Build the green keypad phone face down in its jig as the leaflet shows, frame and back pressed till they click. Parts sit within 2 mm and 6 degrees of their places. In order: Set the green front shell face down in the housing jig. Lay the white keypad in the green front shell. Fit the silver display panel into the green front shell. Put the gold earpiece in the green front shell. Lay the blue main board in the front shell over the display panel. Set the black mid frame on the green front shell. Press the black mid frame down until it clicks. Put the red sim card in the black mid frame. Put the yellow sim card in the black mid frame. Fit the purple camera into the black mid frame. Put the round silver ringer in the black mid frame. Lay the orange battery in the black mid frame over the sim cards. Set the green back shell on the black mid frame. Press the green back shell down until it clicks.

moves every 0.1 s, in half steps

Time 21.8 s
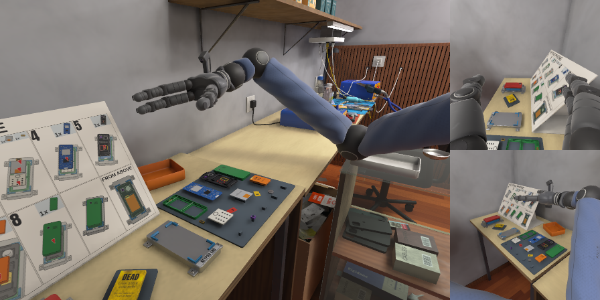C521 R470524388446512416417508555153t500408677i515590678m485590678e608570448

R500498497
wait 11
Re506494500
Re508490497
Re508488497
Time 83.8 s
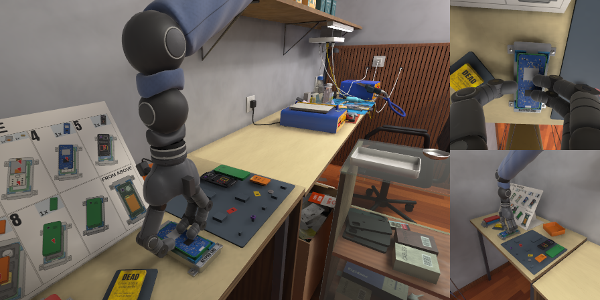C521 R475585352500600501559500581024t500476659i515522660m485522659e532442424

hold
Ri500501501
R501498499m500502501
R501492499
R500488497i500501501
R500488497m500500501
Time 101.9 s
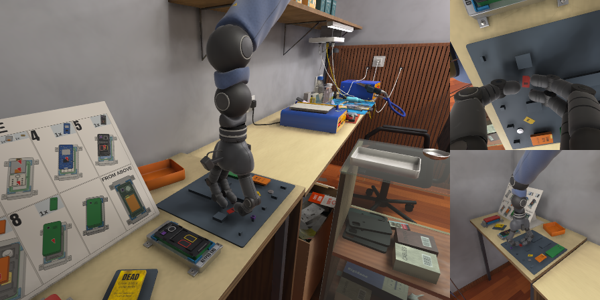C521 R503587382499600500438499579015t500480658i515518660m485518660e557429445

R497504497
R497508497
R499508499
hold
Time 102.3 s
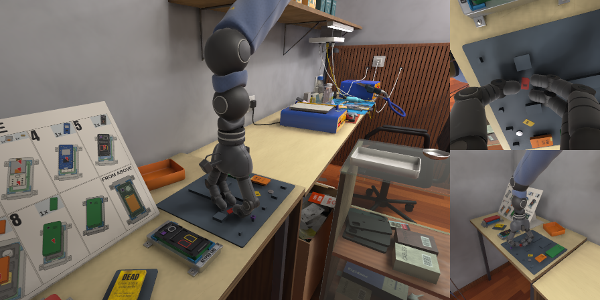C521 R502588382500600500438499579015t500480658i515518660m485518660e556430444

R500502497
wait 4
Rt500500501
hold
hold
Rt500505500i500495500m500495500
hold
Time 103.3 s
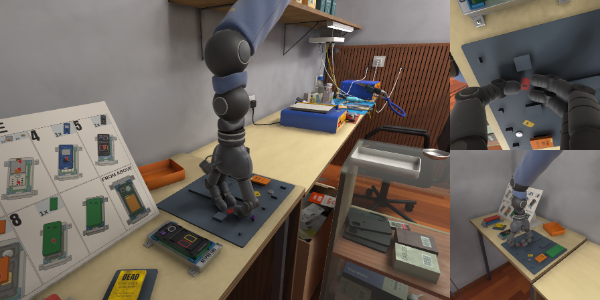C521 R502589382500600500438499579014t500481659i515517660m485517660e556431444

Rt500501500i500499500m500499500
Rt500501499i500499499m500499499
hold
Ri500499500m500499500
hold
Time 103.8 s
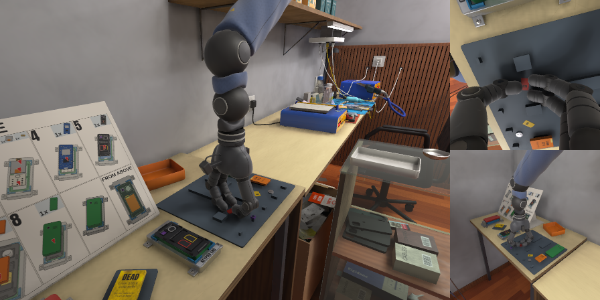C521 R502589382499600500438499579009t500484658i515515659m485515659e556431444

hold
hold
R501498499
hold
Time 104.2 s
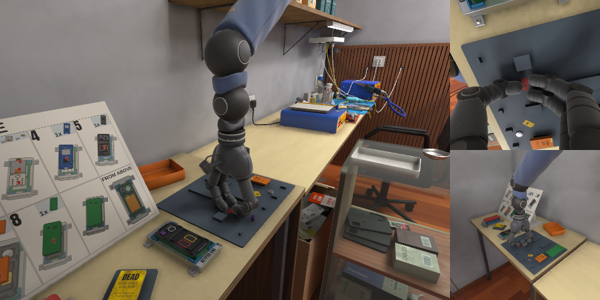C521 R502589382499600500438499579009t500484658i515515660m485515660e556431444

hold
R500498497
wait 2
Rt500501500
R500494497500502500500
R500488497
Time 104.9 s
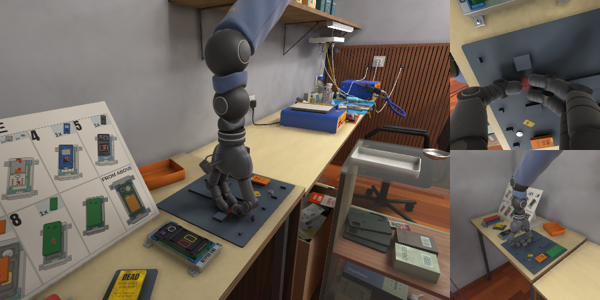C521 R502588382499600500439499579008t500484658i515515660m485515660e556431444

R498482496500504500500
R495474493500510500500
R492466488500518500500
R485460478500528500500
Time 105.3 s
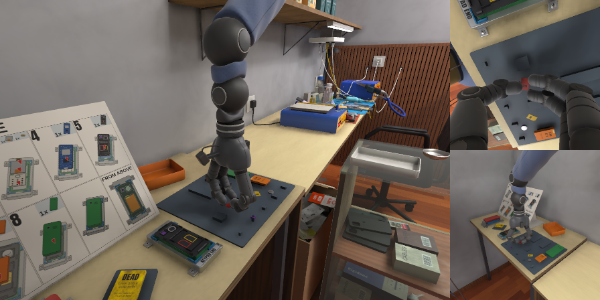C521 R502584381499600500444500583008t500484658i515515660m485515660e557428444

R477462466500538500500
R468468452500546500500
R462474444501550499500
R456482439501554499500
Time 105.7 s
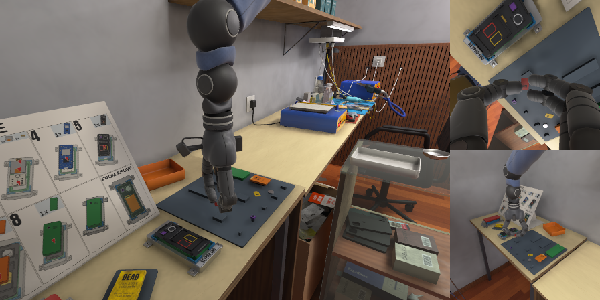C521 R496577373500600500473500596008t500484658i515515660m485515660e552428441

R454490434500556500500e453522466
R454496434500556500500
R456500436501556501500
R460506440500554503500
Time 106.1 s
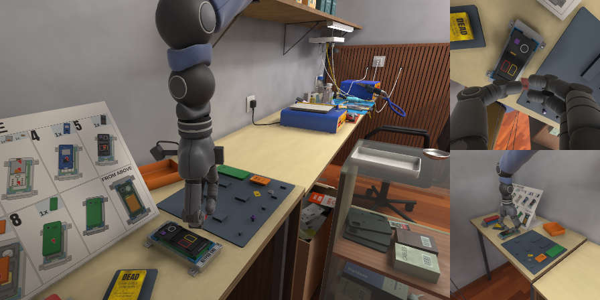C521 R486576360500600500514500599008t500484658i515515660m485515660e541433433

R463508448500552503500
R471510460500548500500
R480514468500542500500
R488516478500532503500
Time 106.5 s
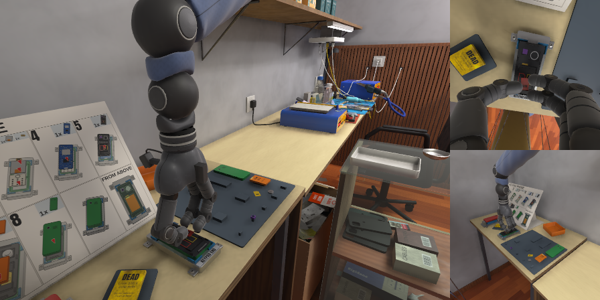C521 R479579350500600500550500587008t500484658i515515660m485515660e535440427

R492514488500522503500
R497508494500514500500
R498506496500508500500
R500502497
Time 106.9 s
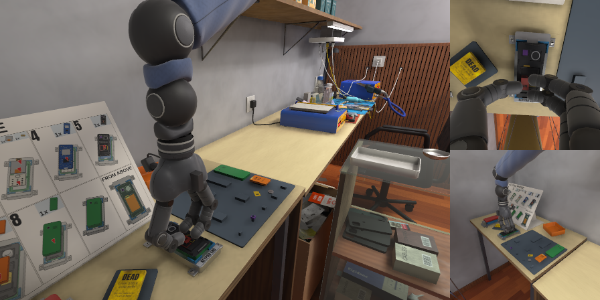C521 R479581349499600500557500582008t500484658i515515660m485515660e535444427

hold
hold
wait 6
R500500497
R500504497
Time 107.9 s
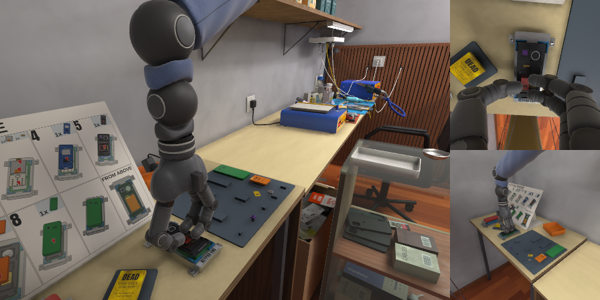C521 R479582349499600500558500582008t500484658i515515660m485515660e535444427

R497506497
R497506497501500499500
R499504499
R500504497
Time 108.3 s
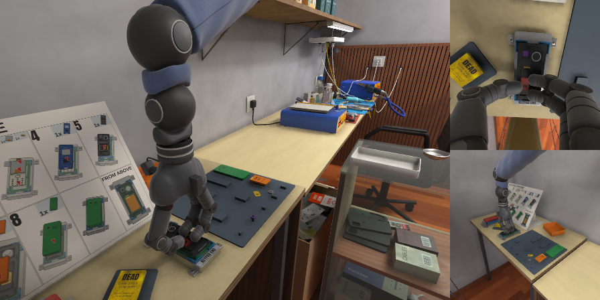C521 R478583350500600501558500582008t500484658i515515660m485515660e534445426

hold
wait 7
R500500497t500499500i500499500m500499500
Rt500498500i500502500m500502500
hold
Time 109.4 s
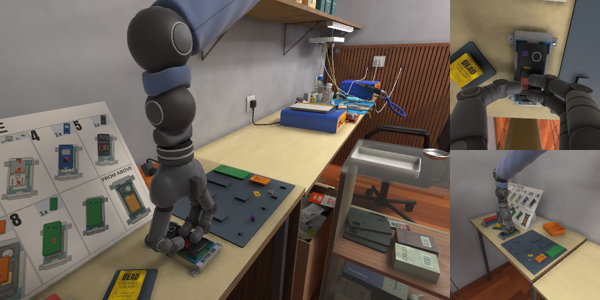C521 R478584349500600501558500582009t500484658i515514660m485514660e534446426

Rm500502500
hold
hold
R501490499
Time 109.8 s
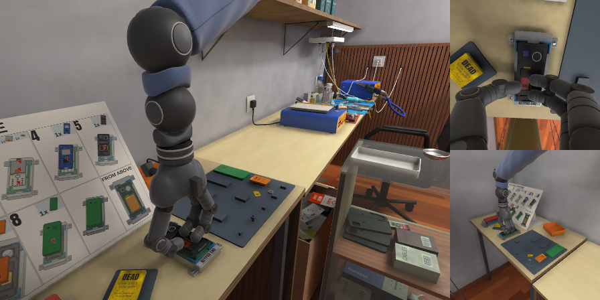C521 R478584349500600501558500582012t500482658i515516660m485516660e534446426

R501482499
R501466499500502500500
R504454501500504497500
R518442513500508494500e515458511
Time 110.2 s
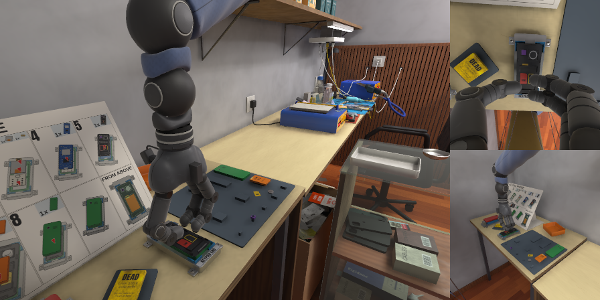C521 R479576350500600500559499581012t500482658i515516660m485516660e535441427

R535442527502514491500
R556450545502520489500
R571462556504524487500
R575478563505526486500
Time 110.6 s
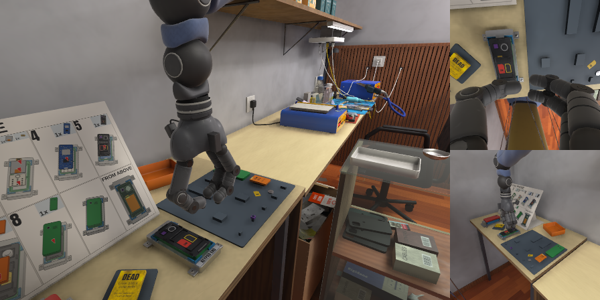C521 R491567360508600502570493571012t500482658i515517660m485516660e543433434

R577486561505526486500e549480541
R578490563506526484500e541452529
R578490563506526484500e538448521
R578494563506526484500
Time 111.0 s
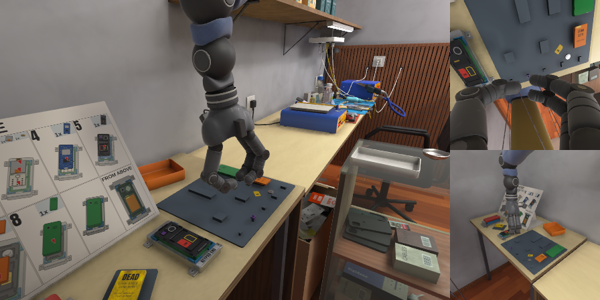C521 R506565372517599503580485558012t500482658i515517660m485516660e552425441

R577494564508526485500
R577496564508524485500
R577498564509524484500
R577500561511526485500e541488523
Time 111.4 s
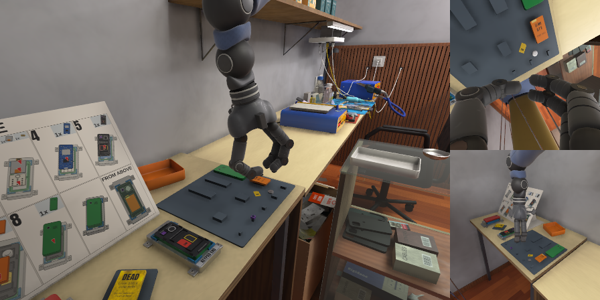C521 R525565388528596504588472539012t500482658i515517660m485516660e564424448

R575498560511526485500e530458508
R571500556512524487500e523462504
R565500550512522487500e523488510
R552504541511518488500e522504514
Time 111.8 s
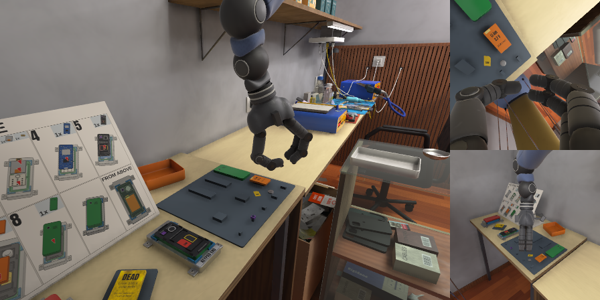C521 R539565400537593506590462521012t500482658i515517660m485516660e570418451

R541508535508516491500e518508510
R527510521507510493500e507510507
R515508511504506496500
R506508500
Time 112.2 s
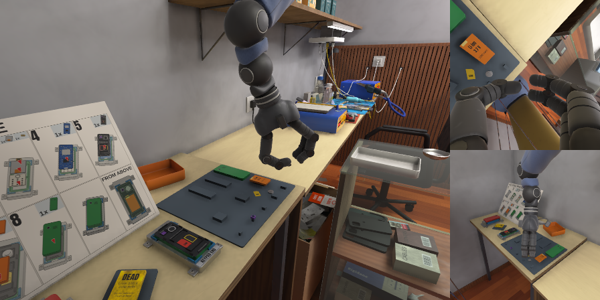C521 R545568405542591506590458513012t500482658i515517660m485516660e573420453

R500504497
hold
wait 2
Rt500492500i500508500m500509500
Rt500483501i500517500m500517500
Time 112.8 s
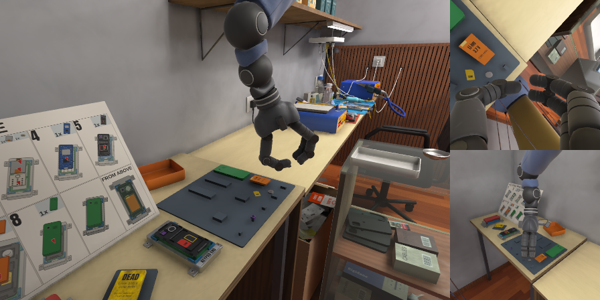C521 R544568405542591506590458513015t500480658i515518660m485518660e573420453

Rt500480506i500524511m500524511
Rt500478516i500526518m500525518
Rt500474516i500521514m500521514
Rt500473510i500520506m500520506
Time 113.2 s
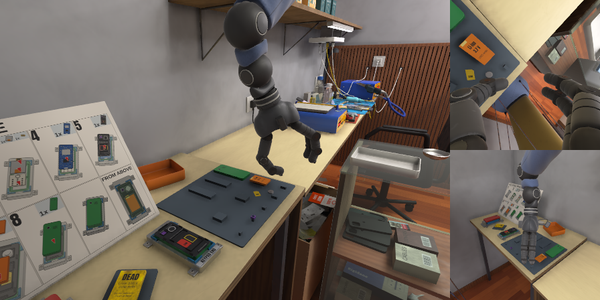C521 R544568405542591506590458513074t500452673i515548676m485548676e572420453

Rt500473503i500526502m500527502
Rt500472500i500529501m500526501
Rt500474500i500529501m500528501
hold
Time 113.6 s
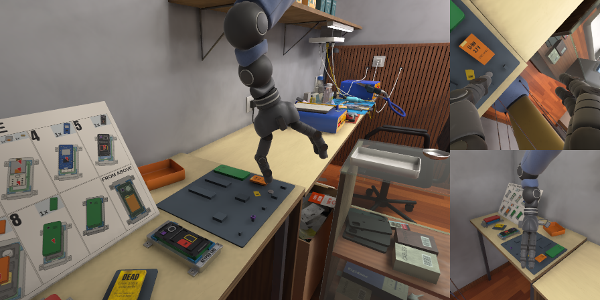C521 R544568405542591506590458513143t500416677i515582679m485580678e572420453

Rt500491500m500511500
Ri500502500
Rt500500499
R500502497t500501500
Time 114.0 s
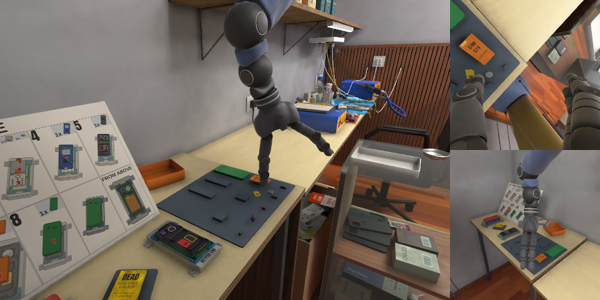C521 R544568405542591506590458513153t500408677i515591678m485591678e572420453

R501510496
R501518496
R501522496
R500520497
